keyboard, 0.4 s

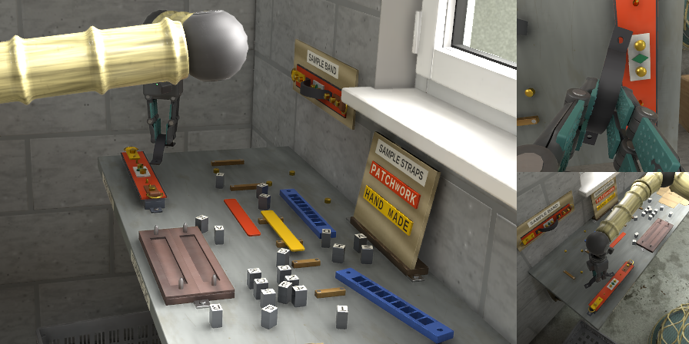R -195 510 1766, 0 100 0, -99 0 13, 21. Camera 612, 1 32 95, 100 -4 0

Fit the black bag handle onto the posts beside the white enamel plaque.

> a25 s33 q16 x5
